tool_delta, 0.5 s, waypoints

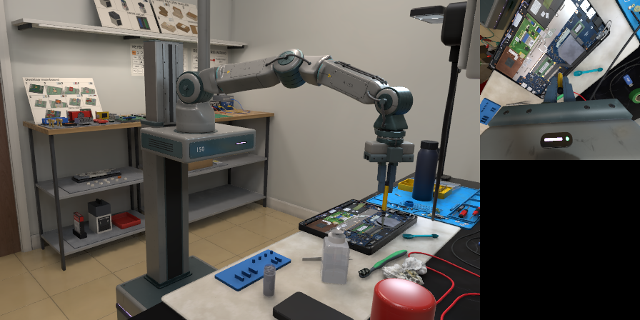R 386 279 917, 1 100 -1, 100 -1 4, 10. Base. Camera 409, 1 23 97, 100 -2 0

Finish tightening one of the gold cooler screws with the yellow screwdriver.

R499503504500500624490 B500500500
